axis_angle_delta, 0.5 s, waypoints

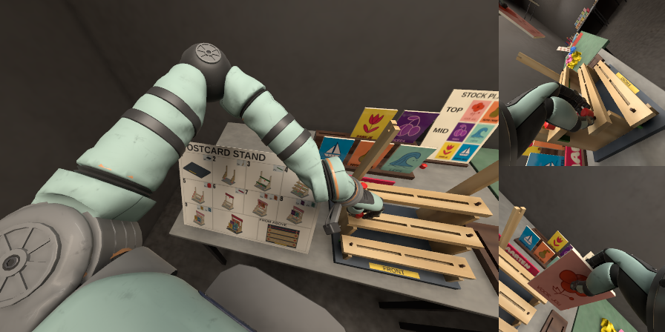R 451 -330 420, 16 5 -99, 95 25 17, 3, tips 13 31 105, 21 46 106, 6 47 106. L 402 -104 157, 18 -11 -98, -41 89 -18, 10, tips 13 -28 105, 21 -52 105, 5 -51 106. Base. Head 28 44. Camera 124 37 575, 55 34 -77, 47 -88 -6

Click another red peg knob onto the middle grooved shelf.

right position: 0.0 0.0 0.0; rotation: -0.99 0.00 0.13 0.1; gripper: 0.0; thumb: 0.0 0.4 -0.1; index: -0.1 -0.2 -0.1; middle: 0.0 -0.2 -0.1
left position: 0.0 -0.3 -0.4; rotation: 0.89 -0.44 0.13 9.1; gripper: 0.0; thumb: 0.0 -0.6 -0.1; index: -0.1 0.4 -0.1; middle: 0.0 0.3 -0.1
base: 0.0 0.0 0.0
head: -0.1 0.0
